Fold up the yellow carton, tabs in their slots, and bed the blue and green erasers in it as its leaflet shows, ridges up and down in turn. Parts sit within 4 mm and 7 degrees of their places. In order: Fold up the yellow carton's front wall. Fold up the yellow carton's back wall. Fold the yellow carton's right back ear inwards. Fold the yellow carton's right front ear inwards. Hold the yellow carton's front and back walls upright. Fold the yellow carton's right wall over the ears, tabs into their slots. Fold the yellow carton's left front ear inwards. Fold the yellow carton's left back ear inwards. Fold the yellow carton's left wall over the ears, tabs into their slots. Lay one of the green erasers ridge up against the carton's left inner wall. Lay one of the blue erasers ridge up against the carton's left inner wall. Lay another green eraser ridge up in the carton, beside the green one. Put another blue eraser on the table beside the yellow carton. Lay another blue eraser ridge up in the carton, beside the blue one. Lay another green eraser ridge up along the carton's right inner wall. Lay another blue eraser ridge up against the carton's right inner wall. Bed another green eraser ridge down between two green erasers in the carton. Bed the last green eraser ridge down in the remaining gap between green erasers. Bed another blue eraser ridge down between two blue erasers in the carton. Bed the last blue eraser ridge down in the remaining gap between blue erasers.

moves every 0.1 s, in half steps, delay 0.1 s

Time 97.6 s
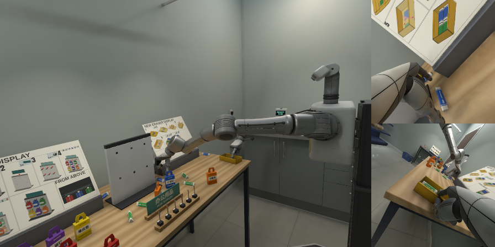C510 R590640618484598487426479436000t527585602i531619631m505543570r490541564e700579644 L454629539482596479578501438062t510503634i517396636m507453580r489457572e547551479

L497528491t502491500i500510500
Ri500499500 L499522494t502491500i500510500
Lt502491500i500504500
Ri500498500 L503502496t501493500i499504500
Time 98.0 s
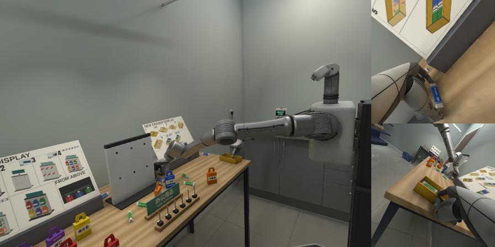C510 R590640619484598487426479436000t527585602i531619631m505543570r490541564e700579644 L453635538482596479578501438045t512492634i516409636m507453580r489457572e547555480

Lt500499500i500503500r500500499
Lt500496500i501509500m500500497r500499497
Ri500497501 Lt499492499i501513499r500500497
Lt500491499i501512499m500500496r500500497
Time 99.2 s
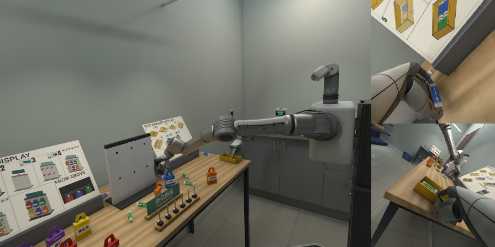C510 R590640618484598486426479436000t527585602i531619631m505543570r490541564e700579644 L455623539481596479578502438042t512490634i516412635m507453570r489455562e547545477

L560382530499502496500t500488499
Ri499497501 L588408545495502495500t500488499r500498499
L610448556495504495500t500488499
L623480564495504493500t500488499e510462516
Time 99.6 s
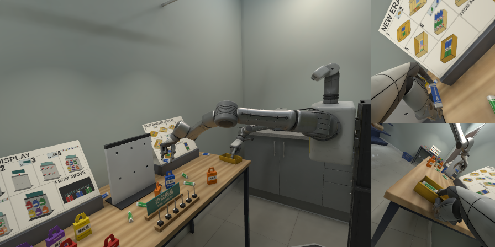C510 R590640618485598487426480436000t527585602i531619631m505543570r490541564e700579644 L470604547482596478577500437042t512490634i517412635m507452568r489453560e548528472

L629498567493504493500t499488499e511472530
L633500570493504493500t499488499e513474543
Ri500497502 L631500568493504493500t499488499e513482545
L633500568495504493500t499488499e515482555
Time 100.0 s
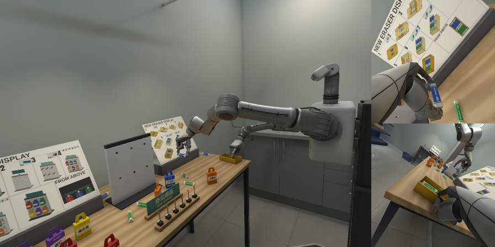C510 R590640619485598487426479436000t527585602i531619631m505543570r490541564e700579644 L496604561485596475575494435042t512490634i517412635m507452568r489453560e550522477

L631500568495504493500t499488499e518484562
L631500568493504493500t499488499e521488568
L629500567493504493500t499488500e525492573
Ri500498501 L629498567495504493500t499488500e530492578
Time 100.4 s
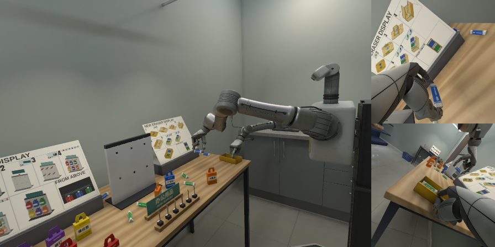C510 R590640619484598487426479436000t527585602i531619631m505543570r490541564e700579644 L522604576488595471573489433042t512490634i517412635m507452568r489453560e554518489

L631500568495504493500t499488499e534496580
Ri500498500 L629498567495504495500t499488499e539496583
Ri500496501 L629498565495504495500t499488499e545500588
Ri500497501 L626504563495504495500t499488499e547506585
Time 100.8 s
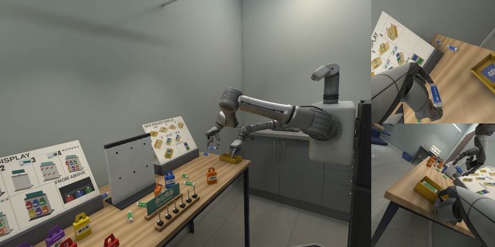C510 R590640619485598487426480436000t527585602i531620631m505543570r490541564e700579644 L549604590491594468571484431042t512490634i517412635m507452568r489453560e561517505

Ri499496501 L614524559495504493500t499488499e545522582
L597550550495504493500t499488499e542538578
L568572533t499488499e531552562
L542578519t499488499
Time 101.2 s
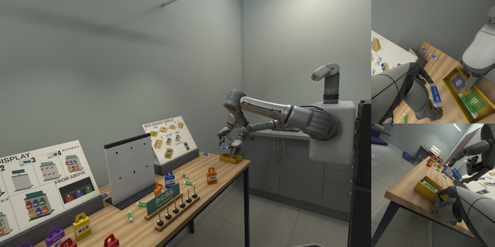C510 R590640619485598487426480436000t527585602i531620630m505543570r490541564e700579644 L569613601494593465569479430042t512490634i517412635m507452568r489453560e570522520

Ri499495502 L517552507t499488499
L504520499t499488499
Ri499494502 Lt499488499
Ri499495502 Lt499488499
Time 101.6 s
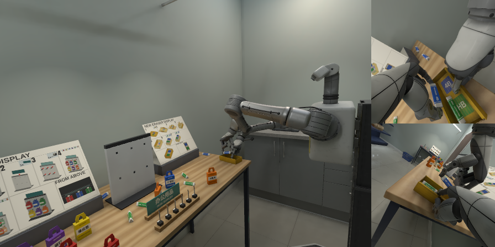C510 R590640619484598487426480436000t527585602i531619630m505543570r490541564e700579644 L571620602494594465569479430042t512490634i517412635m507452568r489453560e570527523

Ri499494502 Lt499488499
Ri500494503 Lt499488499
Lt499488499
Ri499494503 L497500495t499488499
Lt498488499
Ri499495502 Lt498488499
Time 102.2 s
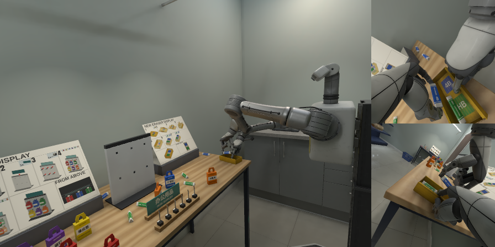C510 R590640619484598487426479436000t527585602i531619631m505543570r490541564e700579644 L571620602494594466569479430042t512490634i517412635m507452568r489453560e570527523

Ri500496501 L500498498t498488499
Lt498488499
L500508498t498488499
Ri499495502 L500530498t498488499
L500544500t498488499
L500542500t498488499
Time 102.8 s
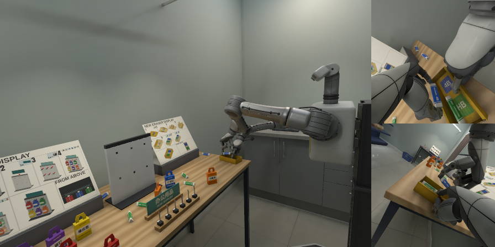C510 R590640619484598487426479436000t527585602i531619631m505543570r490541564e700579644 L571624602494594465568479430042t512490634i517412635m507452568r489453560e570531524

L500530500t498488499
L500520498t498488499
L499510496t498488499
L499504496t498488499
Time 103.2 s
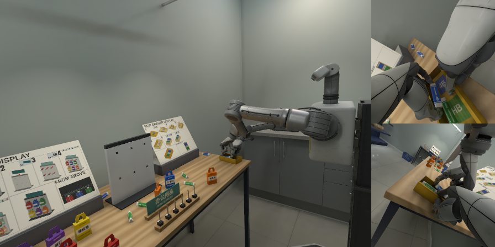C510 R590640619484598487426479436000t527585602i531619631m505543570r490541564e700579644 L571630603494594465568479430042t512490634i517412635m507452568r489453560e570535525

Lt498488499
Ri499494502 Lt498488499
Lt498488499
Lt499493500i501506500
L500498498t500499500i500501500
Ri500495501 Lt500501500i500499500
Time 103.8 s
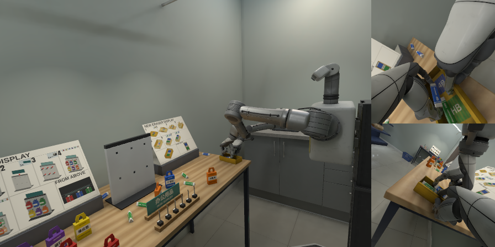C510 R590640619484598487426479436000t527585602i531619631m505543570r490541564e700579644 L571631602494594466568479430042t512490634i517412635m507452568r489453560e570535525

hold
Lt500501500i500499500
Ri499494502 Li500498500
Lt499503500i500494500
Ri499493502 Lt499504500i500491500m500501505r500502505
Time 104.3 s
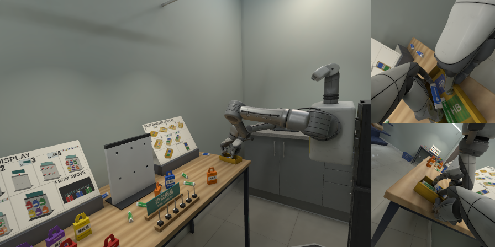C510 R590640619484598487426479436000t527585602i531619631m505543570r490541564e700579644 L571631602494594466568479430047t511494634i517410636m507452568r489453560e570535525

Li500490499m500500506r500503507
Ri500493503 Lt500501500i500491499m500500506r500503507
Ri500492503 L500496498505500505500t500499500i499493499m500500506r500501506e503498505
Ri501493503 L501490496516500515500t500498500m500501505e498492498
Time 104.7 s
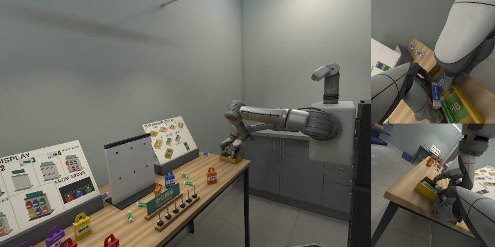C510 R590640619484598487426479436000t527585602i530618631m505543570r490541564e700579644 L571631603493594467569481430052t511496634i517403635m507452576r489457569e570535525

Ri501495502 L503484494525500522500m500501504e493490491
L505482493530500525500m500500502r500500501e490498488
Ri502495502 L505484495531500523500i500501500e491502491
L503486496529500523500i500504500
